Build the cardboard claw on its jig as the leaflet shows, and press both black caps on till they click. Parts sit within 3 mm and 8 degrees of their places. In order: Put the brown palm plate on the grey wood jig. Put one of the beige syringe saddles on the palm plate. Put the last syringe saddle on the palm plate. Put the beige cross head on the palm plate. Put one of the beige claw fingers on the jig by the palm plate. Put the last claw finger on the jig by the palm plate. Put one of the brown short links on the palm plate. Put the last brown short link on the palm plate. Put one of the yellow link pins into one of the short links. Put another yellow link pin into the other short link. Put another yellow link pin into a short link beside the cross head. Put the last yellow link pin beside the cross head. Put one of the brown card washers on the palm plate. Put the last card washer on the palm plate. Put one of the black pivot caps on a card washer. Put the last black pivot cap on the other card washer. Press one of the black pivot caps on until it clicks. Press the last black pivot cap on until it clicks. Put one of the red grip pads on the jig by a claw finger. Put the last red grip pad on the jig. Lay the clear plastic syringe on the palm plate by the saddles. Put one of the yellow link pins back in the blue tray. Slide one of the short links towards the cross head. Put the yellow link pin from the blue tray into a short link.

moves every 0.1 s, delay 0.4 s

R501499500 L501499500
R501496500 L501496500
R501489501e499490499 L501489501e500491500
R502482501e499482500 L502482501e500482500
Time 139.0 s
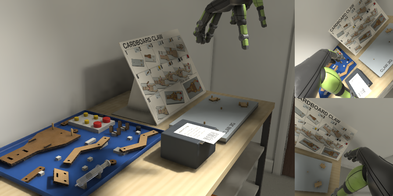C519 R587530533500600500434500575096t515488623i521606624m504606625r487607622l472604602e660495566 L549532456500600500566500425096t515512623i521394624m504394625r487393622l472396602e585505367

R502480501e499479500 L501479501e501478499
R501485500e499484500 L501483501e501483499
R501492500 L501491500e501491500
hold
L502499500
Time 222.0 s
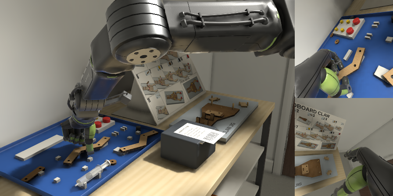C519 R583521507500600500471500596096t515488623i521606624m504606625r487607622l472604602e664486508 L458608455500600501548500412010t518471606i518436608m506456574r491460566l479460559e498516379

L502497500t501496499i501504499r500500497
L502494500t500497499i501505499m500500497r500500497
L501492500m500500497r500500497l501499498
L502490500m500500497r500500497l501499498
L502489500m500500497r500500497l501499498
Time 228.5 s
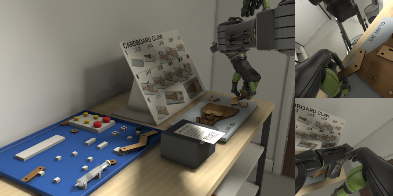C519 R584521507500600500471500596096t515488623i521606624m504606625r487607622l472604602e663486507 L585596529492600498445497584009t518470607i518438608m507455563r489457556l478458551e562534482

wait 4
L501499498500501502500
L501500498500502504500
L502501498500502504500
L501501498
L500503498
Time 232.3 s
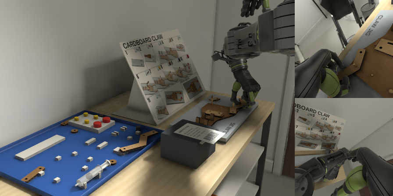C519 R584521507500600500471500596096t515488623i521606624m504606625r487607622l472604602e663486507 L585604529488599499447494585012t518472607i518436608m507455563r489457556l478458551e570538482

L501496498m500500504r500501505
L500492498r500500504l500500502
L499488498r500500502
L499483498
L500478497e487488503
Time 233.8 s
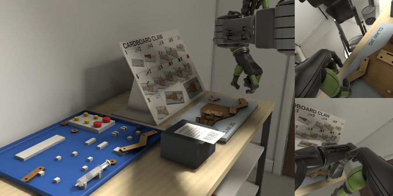C519 R584521507500600500471500596096t515488623i521606624m504606625r487607622l472604602e663486507 L585589529488599499447494585019t517476607i517429608m507456574r490460566l478461559e561530483

Lt498531511i500471508
Lt498524503i501482501
Lt497512499i501492498
Lt498505499
Lt499502500i500499500
hold
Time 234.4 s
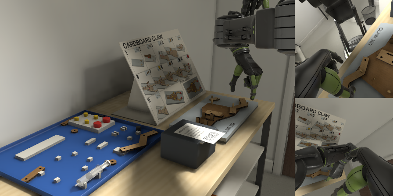C519 R584521507500600500471500596096t515488623i521606624m504606625r487607622l472604602e663486507 L585589529488599499448494585055t518499624i514402625m507456574r490460566l478461559e561530483

Lt500497501i500502501
L495499495t500483502i500518502
L486499489i500511502
L476499482500497500500t500488500i500513500
L468499477500494499500t500493499i500510499
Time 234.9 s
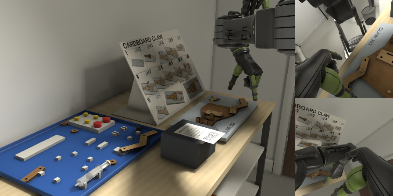C519 R584521507500600500471500596096t515488623i521606624m504606625r487607622l472604602e663486507 L585589529488599499448494585072t515512623i515394623m507456574r490460566l478461559e561530483

L462499473500490498500t500490500i500510500e446501477
L459499470500486498500t500487500i500512500e445498472
L458499469499485499500t500489500i500512500
L458499470499485498500t500491500i500511500
L457499470500485498500t500493500i500505500
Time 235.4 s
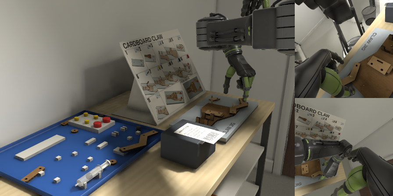C519 R584521508500600500471500596096t515488623i521606624m504606625r487607622l472604602e663486507 L576589522488599499444494583045t515494625i515413625m507456574r490460566l478461559e544532478

L457499470500484499500t500498500i500503500
L458499470500484499500t500501500
L458499470500485499500t500496499i500506499m500500499r500500499e472495457
L458499470500485499500t500499500i500501500m499500500r500500501e476493457
L458499470500485499500t500498500r500500501e480494456
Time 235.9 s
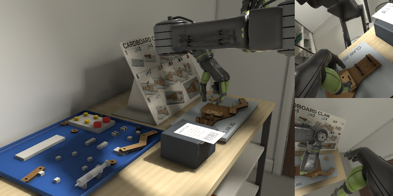C519 R583521507500600500471500596096t515488623i521606624m504606625r487607622l472604602e663486507 L552589506492600496423496564021t515479625i515429625m507456574r490460566l478461559e515532458

L458499470500485499500i500497500m500500501
L458499470501485499500
L457500471501485499500
L457500470500485499500
L461505472500487499500
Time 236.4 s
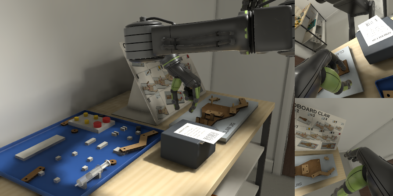C519 R583521507500600500471500596096t515488623i521606624m504606625r487607622l472604602e663486507 L527589490495600495408497538018t515477624i516431625m506456574r490460566l478461559e499529433

L467512476500490500500
L479519484500494500500
L492523492e501504500
L499518498500500501500e501502504
L501507500
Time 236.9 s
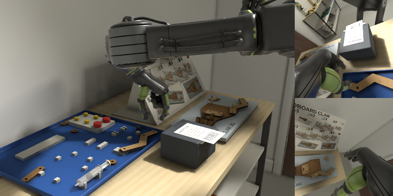C519 R583521507500600500471500596096t515488623i521606624m504606625r487607622l472604602e663486507 L504591474500600496401500511019t515476625i516430625m506456574r490460567l478461559e494527412

hold
hold
hold
hold
hold
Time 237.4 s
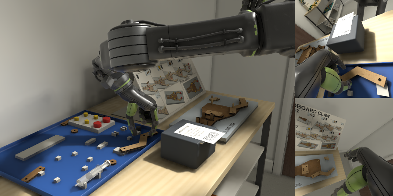C519 R583522508500600500471500596096t515488623i521606624m504606625r487607622l472604602e664486507 L498600470500600496400500506019t515476625i516430625m506456574r490460567l478461559e494529411

L502499501
hold
hold
L501499500
L501503500
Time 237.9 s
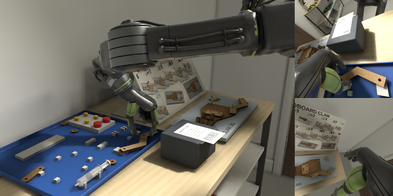C519 R583521507500600500471500596096t515488623i521606624m504606625r487607622l472604602e663486507 L498600470500600496400500506019t515476625i516430625m506456574r490460567l478461559e494529411

L501507500500501500500
L501508500
L502507499
L502505499
L501503499
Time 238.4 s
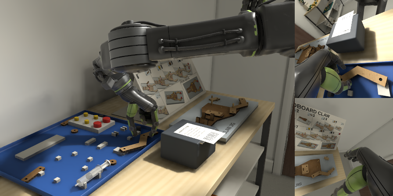C519 R583521507500600500471500596096t515488623i521606624m504606625r487607622l472604602e664486507 L498602470500600496400500506019t515476625i516430625m506456574r490460567l478461559e494529411

hold
hold
hold
Lt500494500i499503500
hold
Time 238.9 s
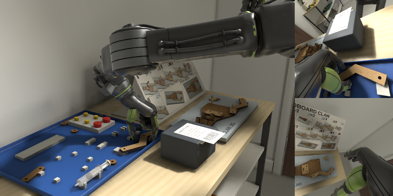C519 R583521507500600500471500596096t515488623i521606624m504606625r487607622l472604602e664486507 L498605470500600496400500507019t515476625i516430625m506456574r490460567l478461559e495531413

Lt500494500i500504500
Lt500495500i500504500
Lt500496500i500504500
Lt500495500i500504500
Lt500497499i500503500r500500499
Lt500493497i501507498m500500497r500500497l501500498
Lt501492497i502508498
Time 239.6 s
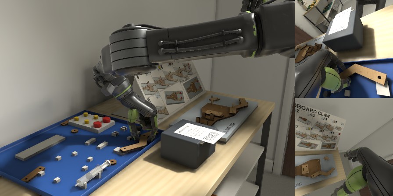C519 R583521507500600500471500596096t515488623i521606624m504606625r487607622l472604602e664486507 L498605470500600496400500507010t515470625i515433625m506456574r490460567l478461559e495531413

L502496500t501490497i502509497m500500497r500500497l501499497
L502493500m500500497r500500497
L501491499m500500497r500500497l501500498
L501490499m500500497r500500497l500500498
L501489499
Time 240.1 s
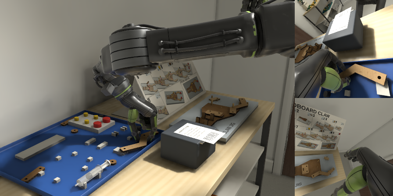C519 R583521507500600500471500596096t515488623i521606624m504606625r487607622l472604602e663486507 L498605470500600496400500507007t515468624i515435625m507456572r490460564l479461558e495531413

L501491500t501491498m500500497r500500497l500500498
hold
Lm500500497r500499497l500499498
L501499499
Li500508498m500499498
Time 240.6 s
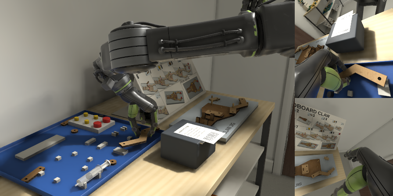C519 R583521507500600500471500596096t515488623i521606624m504606625r487607622l472604602e664486507 L498601470500600496400500507007t515468624i516435625m507456568r490460560l479460554e494529411

Lm500499498r499499499l500499499
L501497499t502489497i501510498
L501487499t502488497i502511498r500498499
L501475500500498500500i502512497
L501468500500492500500
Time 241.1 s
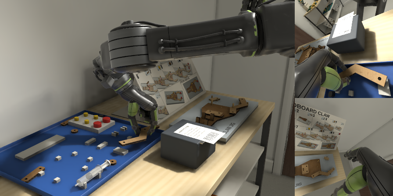C519 R583521507500600500471500596096t515488623i521606624m504606625r487607622l472604602e664486507 L498600470500600496400500507007t515468624i516435625m507456564r490459557l478459552e494529411

L502467500500486500500
L502469500500483500500
L503473501500482500500
L504476504501482500500
L507478507501482500500
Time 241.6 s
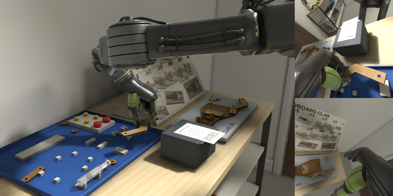C519 R583521507500600500471500596096t515488623i521606624m504606625r487607622l472604602e664486507 L498591470500600496400500501007t516467625i515435625m507455563r490457556l478458551e494526408

L510481510500481500500
L512484513500481500500
L514488515501482500500
L516492516501482500500
L517495516501482500500
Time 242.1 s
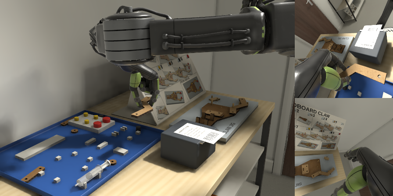C519 R583521507500600500471500596096t515488623i521606624m504606625r487607622l472604602e664486507 L499577472501600497405500468007t516467625i515435625m507455563r490457556l478458551e494522399

L517496516501482500500
L516498517501482500500
L516498517501482500500
L517498517501482500500
L518498517501482500500
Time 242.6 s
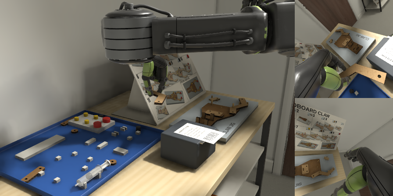C519 R583521507500600500471500596096t515488623i521606624m504606625r487607622l472604602e664486507 L507572481502600498422500437007t516467625i515435625m507455563r490457556l478458551e494520396

L518499516500482500500
L517499516500482500500e498499510
L517498517501481500500e499498512
L517497517501481500500t500489496
L517499516500482500500
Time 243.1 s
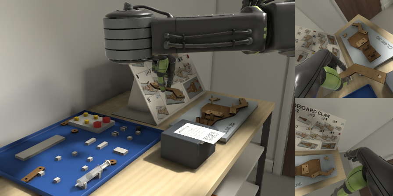C519 R583521507500600500471500596096t515488623i521606624m504606625r487607622l472604602e663486507 L515572491502600499449501414007t516467625i515435625m507455563r490457556l478458551e494521397

L517499516500482500500
L517499517501482500500
L517499517501482500500
L517499517500481500500
L517498517500481500500
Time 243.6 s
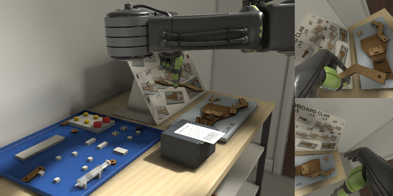C519 R583521507500600500471500596096t515488623i521606624m504606625r487607622l472604602e663486507 L524572500502600500482501402007t515467624i515435625m507455563r490457556l478458551e493521405

L517499517500482500500
L517499517500482500500
L517499517500481501500e511501538
L517499517500481501500
L517499517500482501500
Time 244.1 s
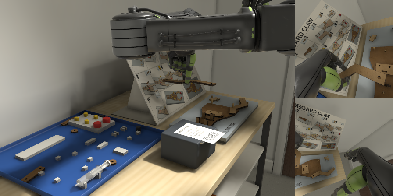C519 R583521507500600500471500596096t515488623i521606624m504606625r487607622l472604602e663486507 L533572510502600502517501402007t515467624i515435625m507455563r490457556l478458551e495524420

L517499517500482500500
L517499517500482500500
L517499516500482501500
L516499517500482501500
L516499517500482500500
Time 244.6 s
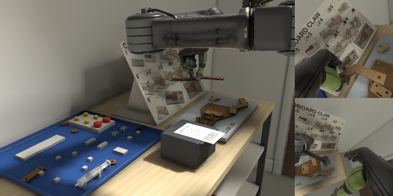C519 R584521507500600500471500596096t515488623i521606624m504606625r487607622l472604602e663486507 L541572520500600502550502414007t515467624i515435625m507455563r490457556l478458551e502526440

L514499514500485500500
L508499507500492501500
hold
L501499498
hold
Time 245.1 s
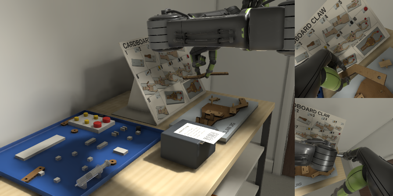C519 R584521507500600500471500596096t515488623i521606624m504606625r487607622l472604602e663486507 L550572530500600503577502436007t515467624i515435625m507455563r490457556l478458551e515528459

hold
hold
hold
R515499501e516492500
R530499502e532490501
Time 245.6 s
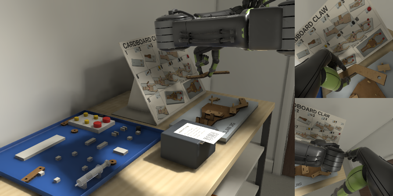C519 R583521507500600500471500596096t515488623i521606624m504606625r487607622l472604602e663486507 L552572531499600503582503442007t515467624i515435625m507455563r490457556l478458551e518528462

R543498503
R550499504 L503500500
R551499504 L506507504
R550499504 L509515508500498500500e511506509
R549499504 L509516509501492500500e516507513
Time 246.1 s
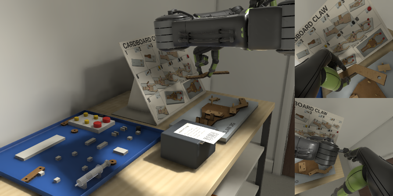C519 R592521508500600500471500596096t515488623i521606624m504606625r487607622l472604602e670483507 L552572531499600503581503442007t515467624i515435625m507455563r490457556l478458551e518528462

R546499504 L509514507501487501500e520509515
R540499503 L507512505501485501500e521509515
R534499502 L505508504501484501500e519506513
R526499501 L504507503501484501500t502489497i502512496
R518499501 L504507503501484501500
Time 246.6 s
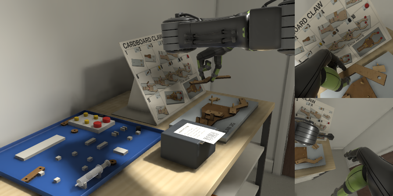C519 R619521511500600500471500596096t515488623i521606624m504606625r487607622l472604602e697487507 L555578535498600503586503449007t515467624i515435625m507455563r490457556l478458551e523530465

R509499500 L505510504501484501500
L506513505501485501500e523503512
L507515507500490501500e522499511
R499499499 L507516507500495500500e518501508
L505514504
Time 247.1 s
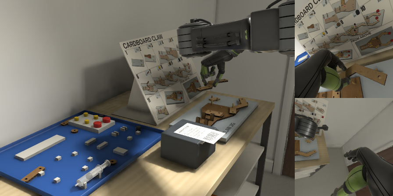C519 R635521512500600500471500596096t515488623i521606624m504606625r487607622l472604602e715492502 L558584538495600504597505477007t516468624i516436625m507455563r490457556l478458551e533535472

L502510501
L500504499
hold
hold
hold
